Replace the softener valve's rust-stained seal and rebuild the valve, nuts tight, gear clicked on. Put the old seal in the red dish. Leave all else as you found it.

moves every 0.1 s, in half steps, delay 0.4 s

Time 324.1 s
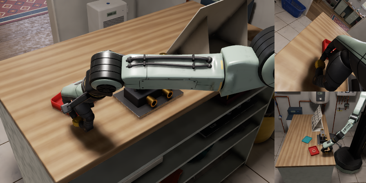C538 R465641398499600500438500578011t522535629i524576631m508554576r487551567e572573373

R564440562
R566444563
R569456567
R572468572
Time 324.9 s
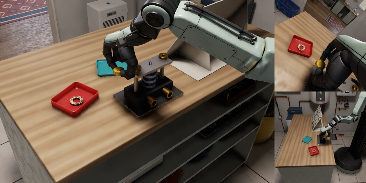C538 R491618422499600500437499578011t522535629i524576631m508554575r487551567e594583380

R549518545
R530514528
R514508513
hold
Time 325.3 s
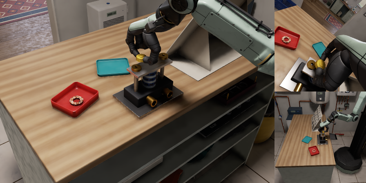C538 R507617438499600500437500578011t522535629i524576631m508554575r487551567e604586382

hold
hold
R498510500t503517493i504483491m500500501r500500501
R498520498t504523489i505477487
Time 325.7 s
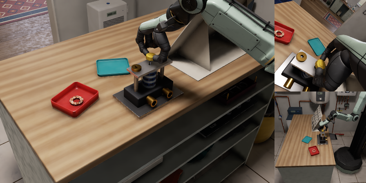C538 R514620445499600500437500578011t522535629i524576631m508554575r487551567e608587382

R498522498i504477486
R498520500t504525487i504475485
R500518500m500500499
R500518500
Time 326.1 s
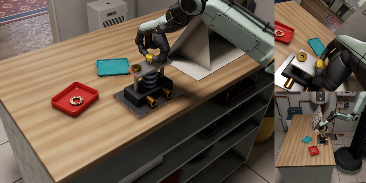C538 R514621445500600500438500578011t522535629i525575631m508554576r487551567e608587382

R500518500
R500524500
R500524500
hold
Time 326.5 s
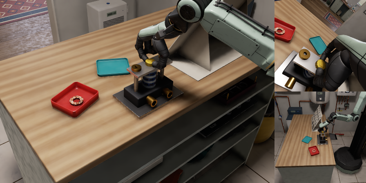C538 R514625445499600500438500578011t521535629i524575630m508554576r487551568e609587381

hold
R500514500
R500504500
R500496500
R500490500
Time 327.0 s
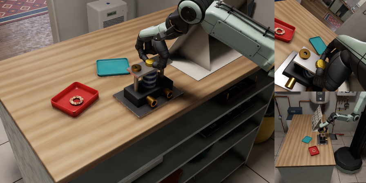C538 R514625445499600501438499578011t521535628i524575630m508554575r487551568e609587381

R500488500
hold
hold
R500494500t504526486i505476485r500500499
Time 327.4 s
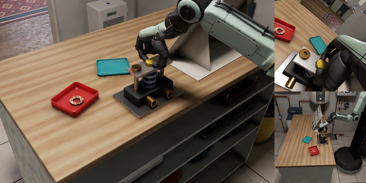C538 R514625445500600500438500578011t521535629i524575631m508554575r487551568e609587381

R500500500t503520490i504481489
Rt501507497i501493497r500501500
Rt500499500i499500500r500500501
Ri499500500
Rt501499500i500501500
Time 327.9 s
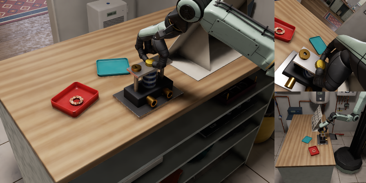C538 R514625445500600500438500578011t521535629i524575631m508554575r487551567e609587381

Rt501499499
Rt501497500i500503500
R500502500t501493501i499508499m500499504r500499503
Rt501493500i499509499m500498508r500499506
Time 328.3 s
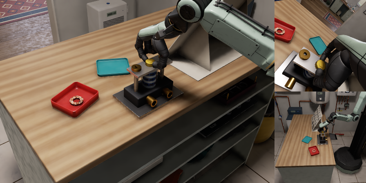C538 R514625445499600500438500578013t521533630i523576632m508554575r487551568e609587381

Rt500497499i499505499m500498509r500499506
Rm500500507r500499506
Rt500502499i500499500m500501506r500498505
Rr500499504
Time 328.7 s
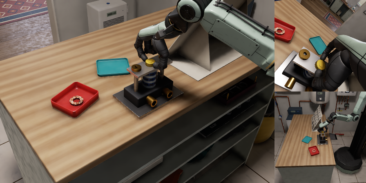C538 R514625445499600500438500578021t522528630i523582631m508553578r487551570e609587381

hold
Rt500501500m500500501
Rr500500501
hold
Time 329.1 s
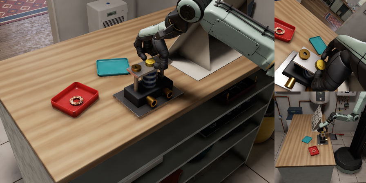C538 R514625445499600500438500578023t522527629i522585631m508553588r487549578e609587381

R500498500t500498500i499502500
R500488500t500495500i499505500
R502474498t498492505i498508505
R512456492t497492509i498507508
R523442484i498506508
R537444476t498498504
R544452471t499499502
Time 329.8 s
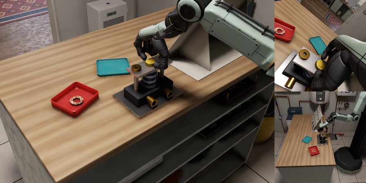C538 R514625445500600500438500578024t522527629i522586631m508553589r487549580e609587381

R537466476t499499501
R523478484t501499501
R512492492
R502498498
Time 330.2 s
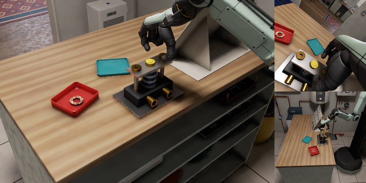C538 R519613442499600500438499578038t519518638i520596640m508553589r487549580e611587380

hold
hold
hold
hold
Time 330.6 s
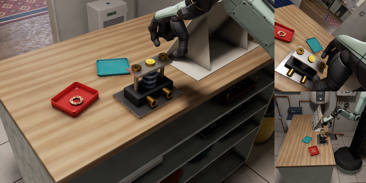C538 R524608438499600500438499578039t519517639i520596640m508553589r487549580e614588378

hold
hold
hold
hold
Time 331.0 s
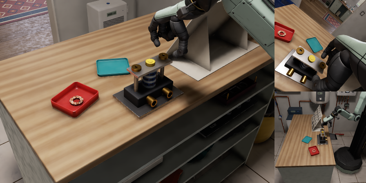C538 R524608438499600500438500578039t519517639i520596640m508553589r487549580e614588378

hold
hold
hold
hold
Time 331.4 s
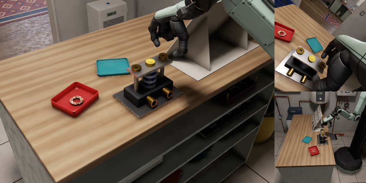C538 R524608438500600500438500578039t519517639i520596640m508553589r487549580e614588378

hold
hold
hold
hold
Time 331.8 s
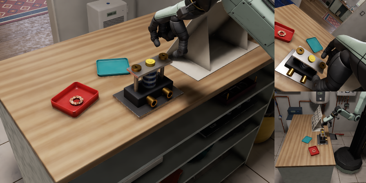C538 R524608438500600500438500578039t519517639i520596640m508553589r487549580e614588378

done
